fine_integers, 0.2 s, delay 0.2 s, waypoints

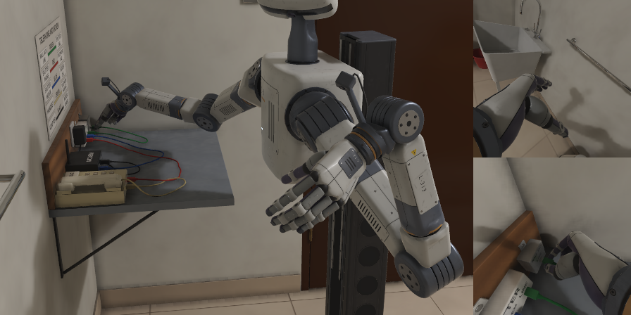R 564 -826 837, 68 -6 -73, -8 -100 0, 3, tips 16 34 125, 16 58 126, 7 45 64, -10 43 57, -22 42 51. L 241 502 1098, 72 -39 -57, -43 -90 8, 96, tips 15 12 123, 21 -106 124, 4 -106 125, -13 -107 122, -28 -104 102. Base. Camera 487 1360 1499, -18 -92 -35, -98 20 -2
56412,-82579,83716,28950,-1146,11313,272,1570,3357,12450,1574,5802,12560,691,4458,6432,-986,4275,5689,-2154,4183,5144,24091,50157,109771,25160,-5181,12765,9600,1502,1196,12309,2112,-10563,12425,398,-10617,12531,-1256,-10692,12153,-2815,-10436,10223,0,0,0

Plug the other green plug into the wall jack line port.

56803,-82661,83516,28954,-1139,11326,0,1829,4880,11986,1871,4239,12036,689,4455,6373,-990,4281,5629,-2122,4192,5127,24149,50153,109758,25163,-5180,12758,9600,1501,1195,12310,2112,-10563,12425,398,-10616,12531,-1257,-10692,12153,-2815,-10436,10223,7,-1,2
